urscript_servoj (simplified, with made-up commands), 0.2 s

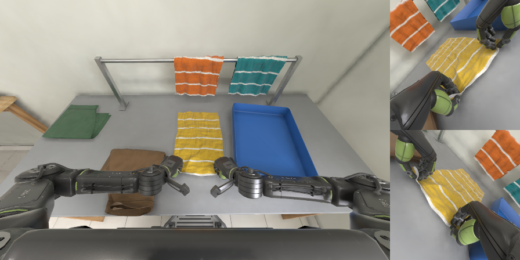R joints 37 51 -87 135 2 -71 73, 313 -108 14, 4 3 -100, 94 34 5, 3, tips 17 44 119, 21 59 123, 4 64 124, -13 64 122, -28 66 109. L joints 42 44 -91 132 3 -76 75, 320 79 12, 5 -1 -100, -94 35 -5, 4, tips 17 -43 119, 20 -59 123, 4 -64 124, -13 -64 122, -28 -66 109. Torso joints 429. Base. Head 0 52. Camera 96 0 611, 61 0 -79, 0 -100 0
right: servoj([0.6515, 0.8870, -1.5213, 2.3546, 0.0324, -1.2390, 1.2737])
right: rq_move(246)
right: set_thumb([0.017, 0.044, 0.119])
right: set_index([0.021, 0.059, 0.123])
right: set_middle([0.004, 0.064, 0.124])
right: set_ring([-0.013, 0.064, 0.122])
right: set_little([-0.028, 0.066, 0.109])
left: servoj([0.7351, 0.7649, -1.5944, 2.3061, 0.0498, -1.3180, 1.3064])
left: rq_move(245)
left: set_thumb([0.017, -0.043, 0.119])
left: set_index([0.020, -0.059, 0.123])
left: set_middle([0.004, -0.064, 0.124])
left: set_ring([-0.013, -0.064, 0.122])
left: set_little([-0.028, -0.066, 0.109])
set_torso([0.429])
set_base([0.000, 0.000, 0.0000])
set_head([0.0004, 0.9085])

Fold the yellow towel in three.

right: servoj([0.6491, 0.8824, -1.5217, 2.3465, 0.0292, -1.2347, 1.2742])
right: rq_move(255)
right: set_thumb([0.017, 0.046, 0.119])
right: set_index([0.021, 0.056, 0.123])
right: set_middle([0.004, 0.061, 0.124])
right: set_ring([-0.013, 0.061, 0.122])
right: set_little([-0.028, 0.063, 0.109])
left: servoj([0.7329, 0.7643, -1.5948, 2.2990, 0.0470, -1.3112, 1.3066])
left: rq_move(255)
left: set_thumb([0.017, -0.046, 0.119])
left: set_index([0.021, -0.056, 0.123])
left: set_middle([0.004, -0.061, 0.124])
left: set_ring([-0.013, -0.061, 0.122])
left: set_little([-0.028, -0.063, 0.109])
